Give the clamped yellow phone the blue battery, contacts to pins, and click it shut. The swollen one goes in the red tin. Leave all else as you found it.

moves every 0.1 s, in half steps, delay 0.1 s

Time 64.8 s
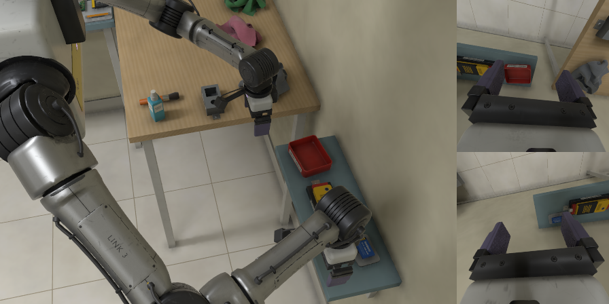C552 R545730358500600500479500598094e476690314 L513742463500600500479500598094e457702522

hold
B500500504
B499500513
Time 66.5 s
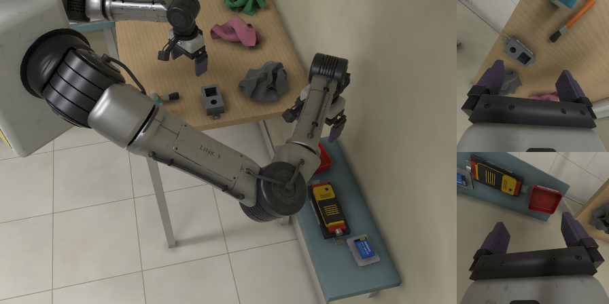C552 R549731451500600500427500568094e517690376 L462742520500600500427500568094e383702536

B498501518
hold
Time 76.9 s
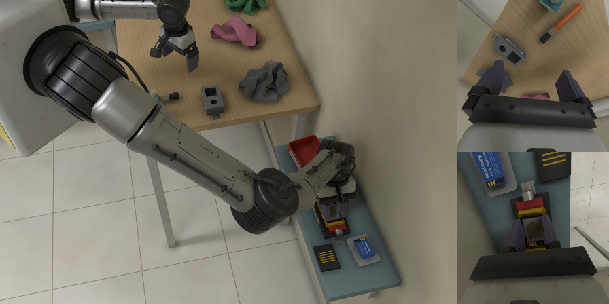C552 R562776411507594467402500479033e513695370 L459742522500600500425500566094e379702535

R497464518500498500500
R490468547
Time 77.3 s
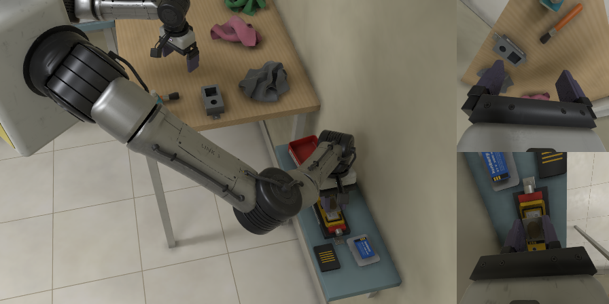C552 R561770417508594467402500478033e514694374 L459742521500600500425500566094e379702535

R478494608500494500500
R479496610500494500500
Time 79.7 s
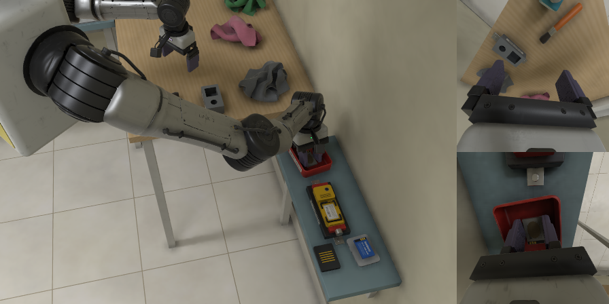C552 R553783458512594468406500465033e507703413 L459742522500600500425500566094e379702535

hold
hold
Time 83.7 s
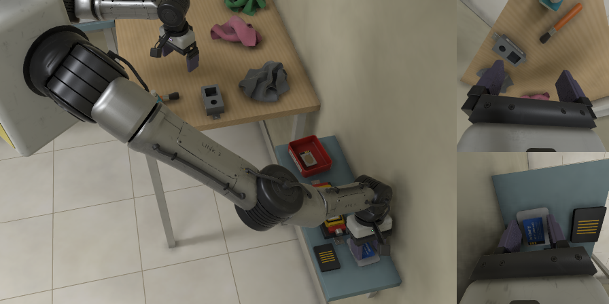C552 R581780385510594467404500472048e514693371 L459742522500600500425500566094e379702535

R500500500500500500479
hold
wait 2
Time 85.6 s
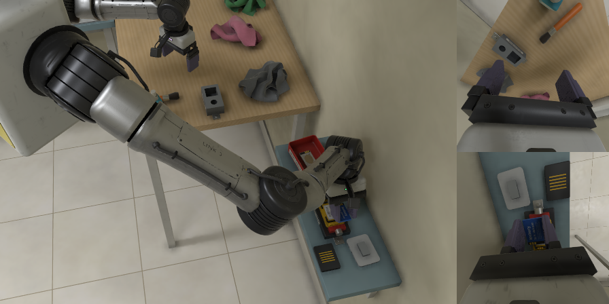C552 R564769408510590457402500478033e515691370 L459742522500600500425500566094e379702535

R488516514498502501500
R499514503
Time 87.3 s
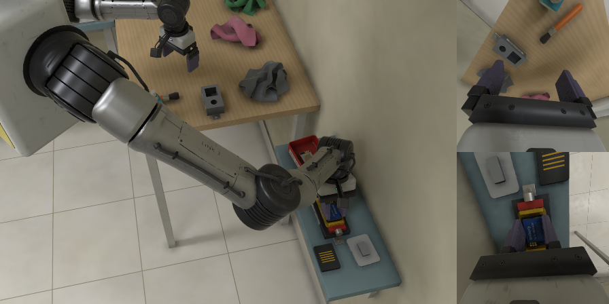C552 R563776410507593464402499478033e513695372 L459742522500600500425500566094e379702535

hold
R500502500503500501500
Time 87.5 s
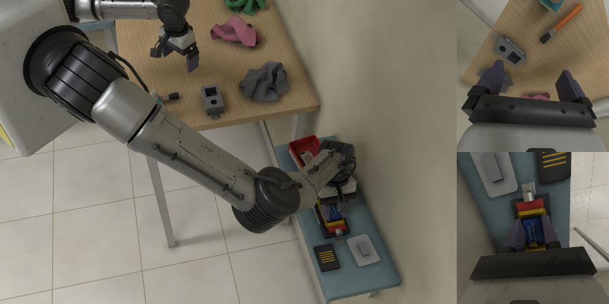C552 R563777410507594466402499478033e513694371 L459742522500600500425500566094e379702535

hold
hold
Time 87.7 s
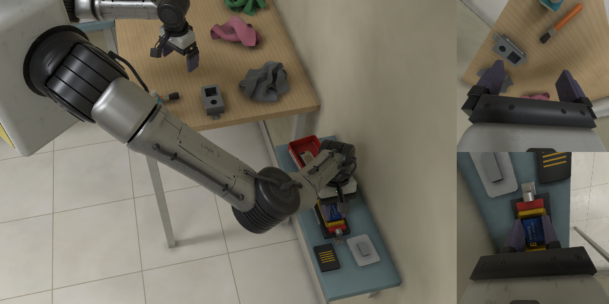C552 R563777410506594467402499478033e513694371 L459742522500600500425500566094e379702535

R500502500500500500527
hold
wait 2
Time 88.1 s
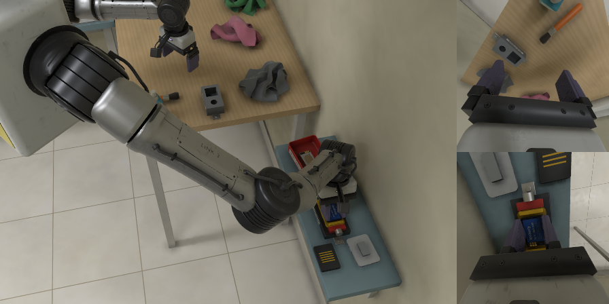C552 R563777410506594467402499479035e513694371 L459742522500600500425500566094e379702535

hold
hold
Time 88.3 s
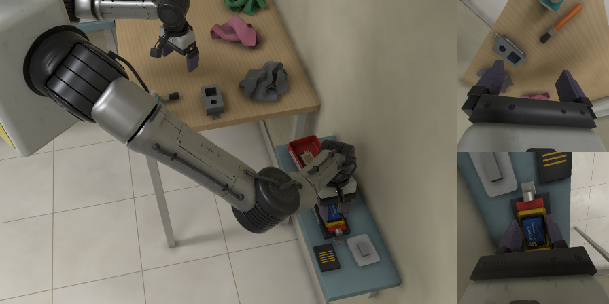C552 R563777410506594467402499478053e513694371 L459742522500600500425500566094e379702535

hold
hold
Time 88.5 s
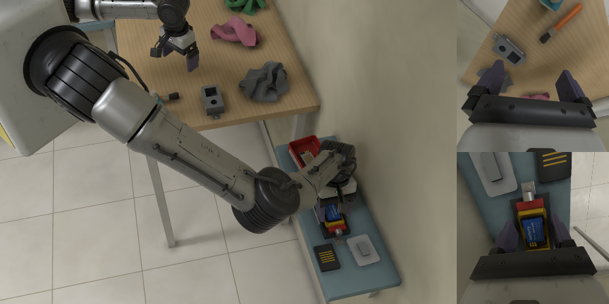C552 R563777410506594467402499478060e513694371 L459742522500600500425500566094e379702535

R500498500
R500484500
R498472494502500499500
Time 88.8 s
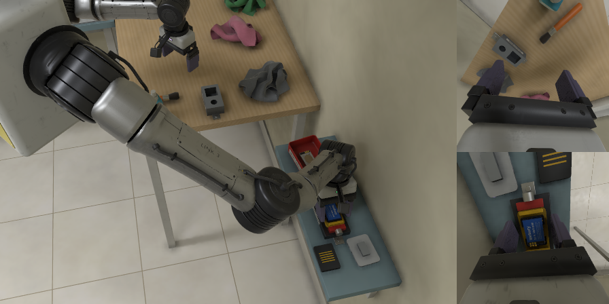C552 R563776410506594467402499478060e513694370 L459742522500600500425500566094e379702535

R495468470509500501500
R488476445518500505500
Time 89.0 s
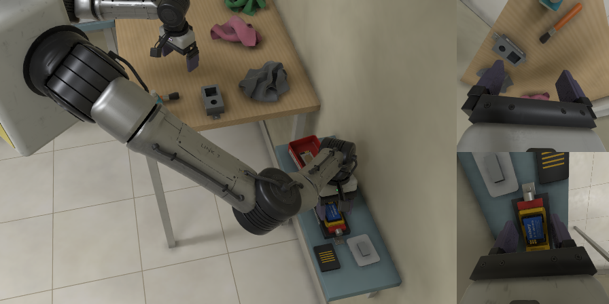C552 R562772408506595470402500478060e513691365 L459742522500600500425500566094e379702535

R485490421525500507500
R482500411530500507500
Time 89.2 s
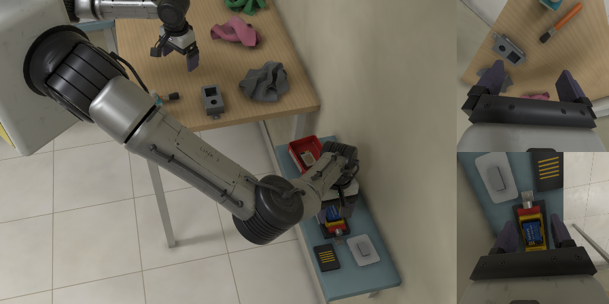C552 R561771402505597476402499478060e512686355 L459742522500600500425500566094e379702535

R482504411532500507500
R483506421529502505500
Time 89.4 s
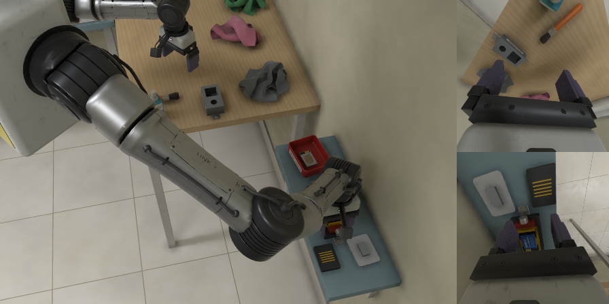C552 R558771390502599490402499478060e511680346 L459742522500600500425500566094e379702536

R488516445520502502500
R493528466511500501500
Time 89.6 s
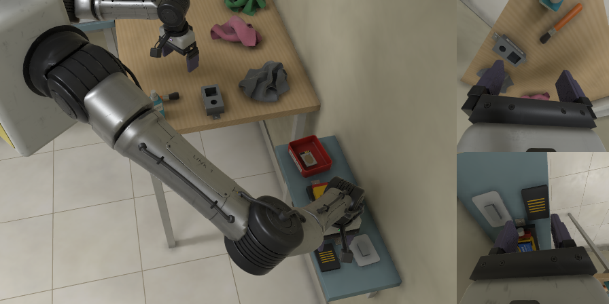C552 R557772384501600496402500479060e509676341 L459742521500600500425500566094e379702536

R496528487505500503500
R499520496503500501500
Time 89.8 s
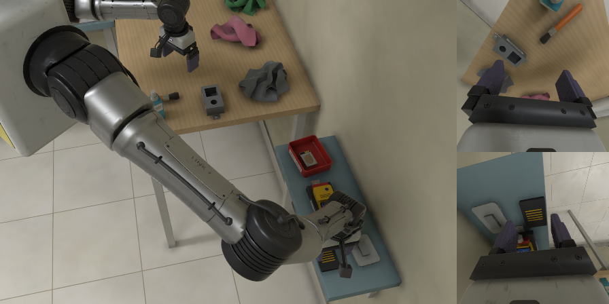C552 R557776382500600500402500479060e508677341 L459742522500600500425500566094e379702535

R500510500
hold
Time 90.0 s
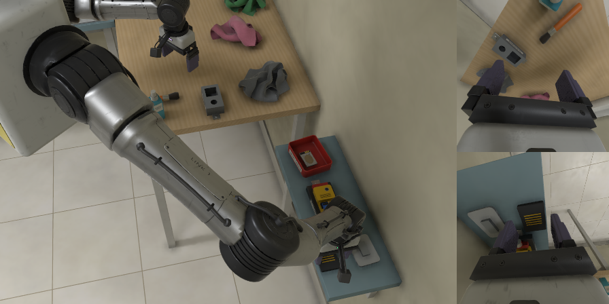C552 R557777382500600500402500479060e508678341 L459742522500600500425500566094e379702535

hold
hold
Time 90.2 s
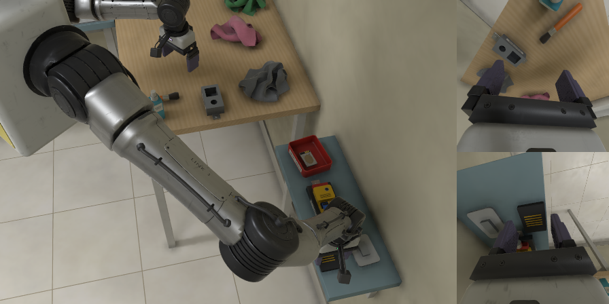C552 R557777382500600500402500479060e508678341 L459742522500600500425500566094e379702535

hold
R499510504500500500504
R497522511
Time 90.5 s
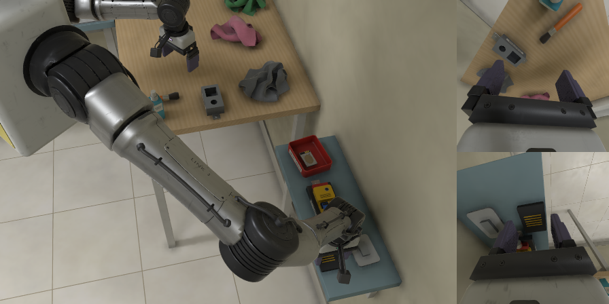C552 R557778382500600500402500479060e508679342 L459742522500600500425500566094e379702535

R496532514
R499532509
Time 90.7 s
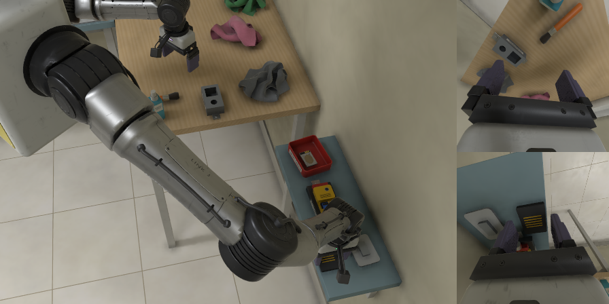C552 R556780383500600500402500479064e507683344 L459742522500600500425500566094e379702535

R501524502
R500514500
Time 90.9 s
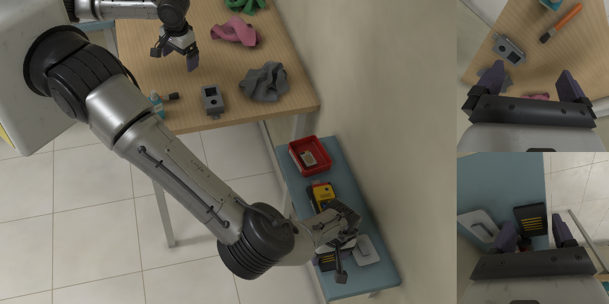C552 R556784384500600500402500479064e507685345 L459742522500600500425500566094e379702535

R500506500
hold
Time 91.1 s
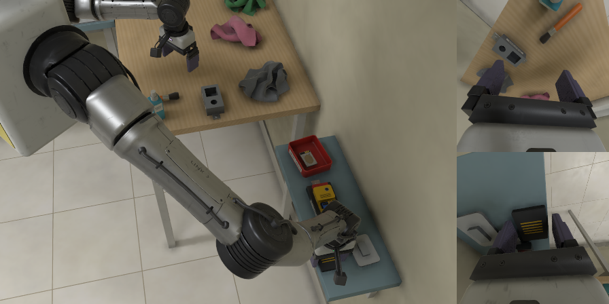C552 R556785384500600500402500479064e507686346 L459742522500600500425500566094e379702535

hold
R500500500500500500460
R501500502500500500460
R501500502500500500460
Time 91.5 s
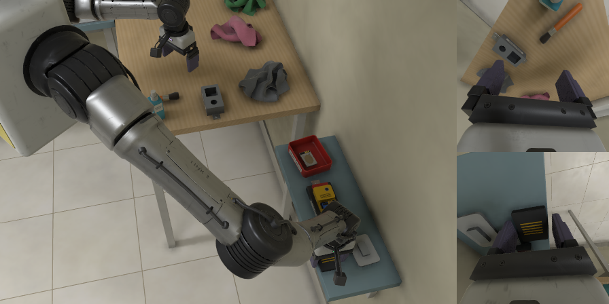C552 R556785384500600500402500479064e507686346 L459742522500600500425500566094e379702535

R500500500
R500500500500500500460
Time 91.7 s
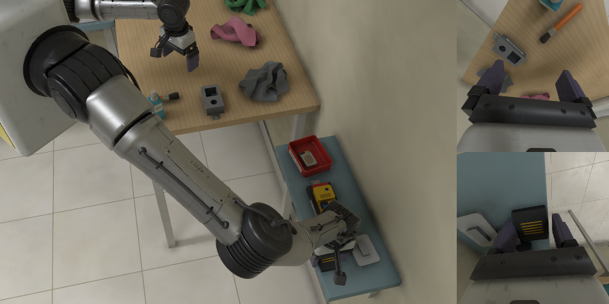C552 R556785384500600500402500479052e507686346 L459742522500600500425500566094e379702535

R500500500500500500460
R500500500500500500490
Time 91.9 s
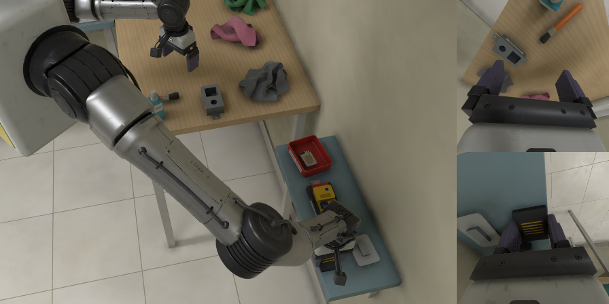C552 R556785384500600500402500479049e507686346 L459742522500600500425500566094e379702535

R500500500500500500490
R500498500500500500490
R500486500
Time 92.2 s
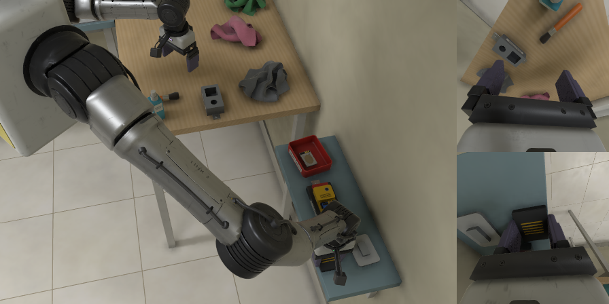C552 R556785384500600500402500479049e507686346 L459742522500600500425500566094e379702535

R500470500
R502454499
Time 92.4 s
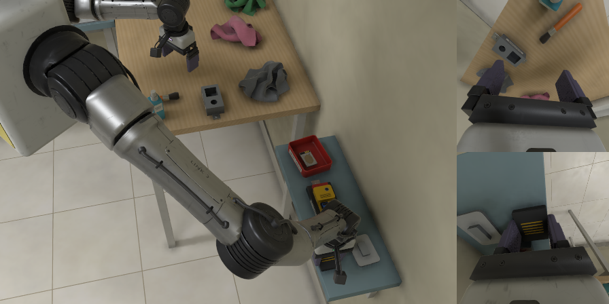C552 R556782384500600500402500479049e507683344 L459742522500600500425500566094e379702535

R502446506
R507450527496500501500
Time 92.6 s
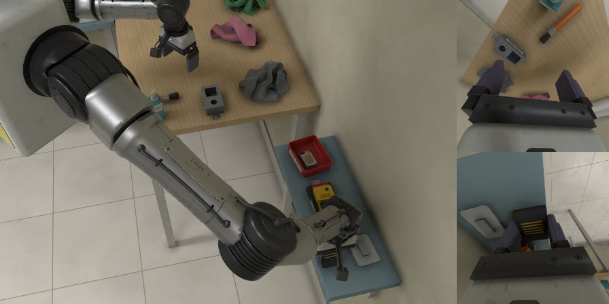C552 R556774385500600500402500479049e508679342 L459742522500600500425500566094e379702535

R512460555494500500500
R515478579494500500500
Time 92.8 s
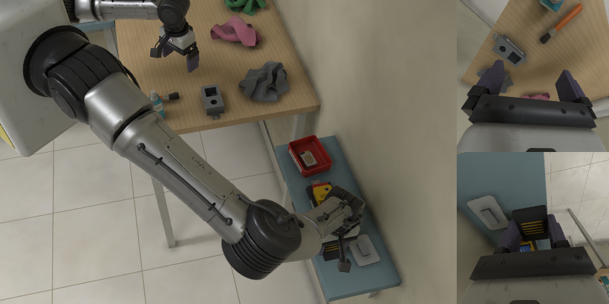C552 R558771390500600498402500479049e510678344 L459742522500600500425500566094e379702535

R518492589493500498500
R520498586493500498500
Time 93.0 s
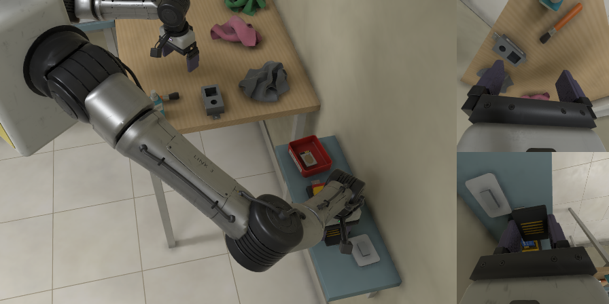C552 R559770399501600495402500479049e511683350 L459742522500600500425500566094e379702535

R518498576493500498500
R514506556495500497500
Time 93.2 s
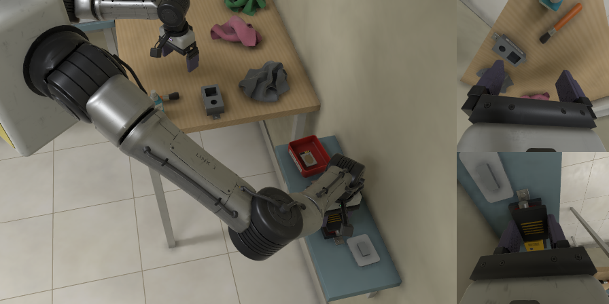C552 R561770408501600493402499479049e512687357 L459742522500600500425500566094e379702535

R509514539
R502518520497500499500
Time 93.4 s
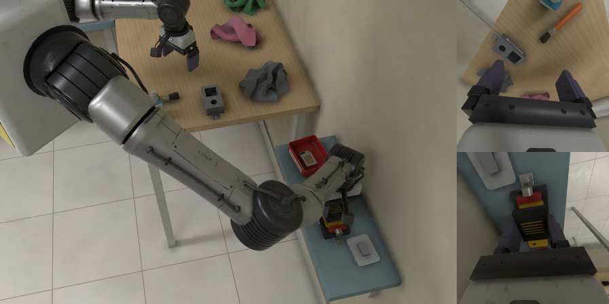C552 R562772412502600492402500479049e513690361 L459742522500600500425500566094e379702535

R500516506
R502508499500500500500
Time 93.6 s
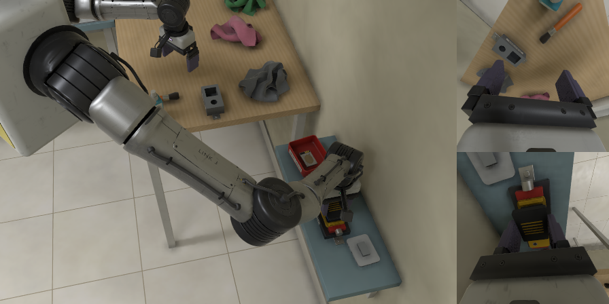C552 R563773413502600491402500479049e512691363 L459742522500600500425500566094e379702535

hold
R500500500
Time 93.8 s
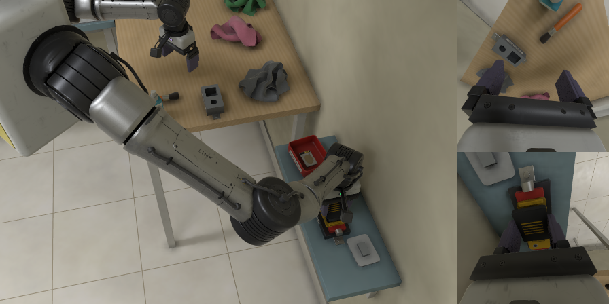C552 R563774413502600491402500479049e512691363 L459742522500600500425500566094e379702535

hold
hold
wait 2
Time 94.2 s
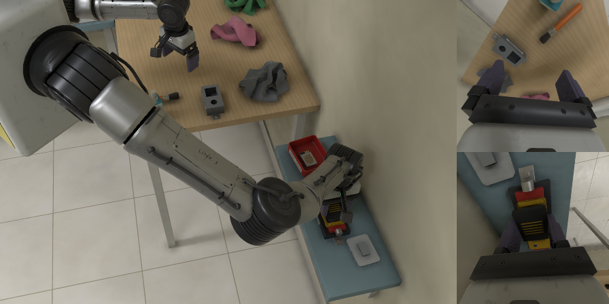C552 R563774413502600491402500479049e512691363 L459742522500600500425500566094e379702535

R500504500499500504500
R500508500499500509500
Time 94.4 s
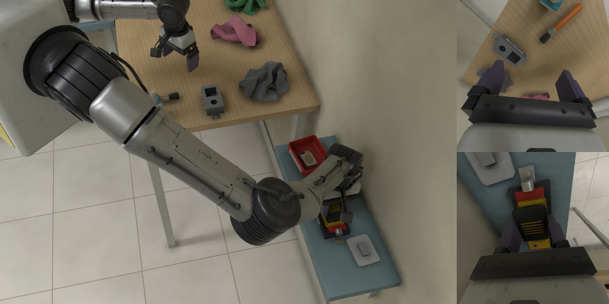C552 R563774413501600491402499479049e512692364 L459742522500600500425500566094e379702535

R501508502498500507500
R501506502
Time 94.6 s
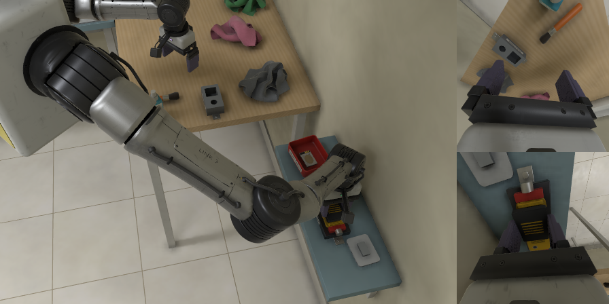C552 R563775413498599490402496479049e512692365 L459742522500600500425500566094e379702535

R499504504499502503500
R498502507499502504500
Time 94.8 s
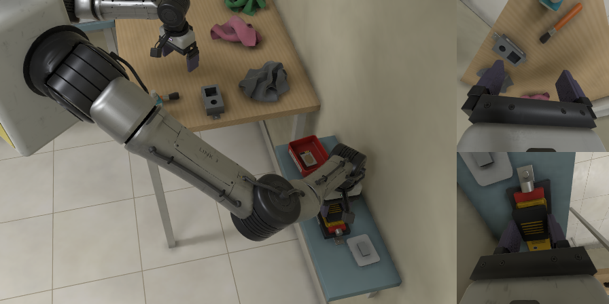C552 R562775414496599490402494480049e512693366 L459742522500600500425500566094e379702535

R498504507499500504500
R501504502499500504500
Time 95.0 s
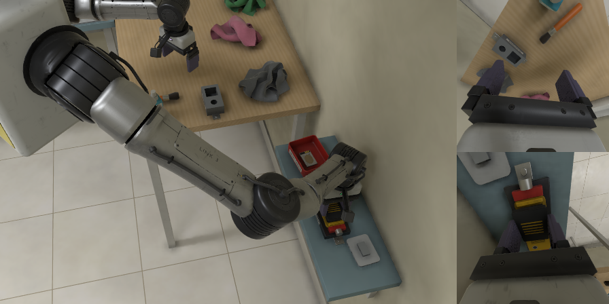C552 R562776414495599489402493479049e513693368 L459742522500600500425500566094e379702535

R502504499
R501502496503500501500
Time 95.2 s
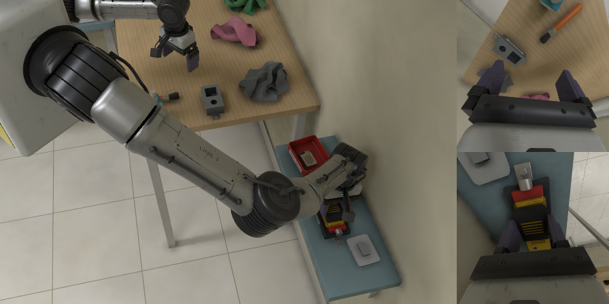C552 R563776414494599489402492480049e513694368 L459742522500600500425500566094e379702535

R501502496511500503500
R501504496516500503500
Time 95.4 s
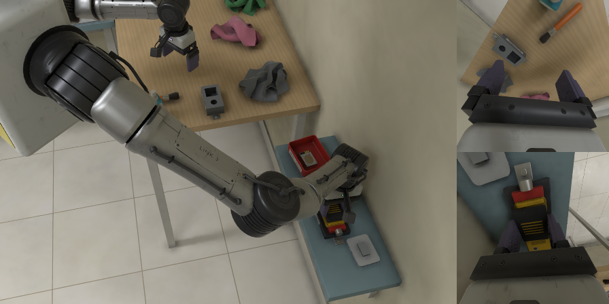C552 R562776414493600493403492479049e512694367 L459742522500600500425500566094e379702535

R497502497511500503500
R492502496
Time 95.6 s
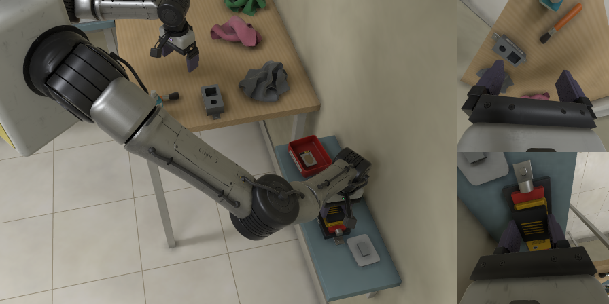C552 R562777414492600498403492479049e512694366 L459742522500600500425500566094e379702535

R495502497500500494500
R497504499501500489500
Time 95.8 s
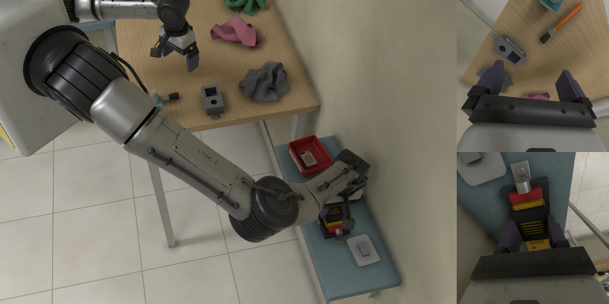C552 R562777414495600499402495479049e511693365 L459742522500600500425500566094e379702535

R500504500503500489500
R502504499501500491500
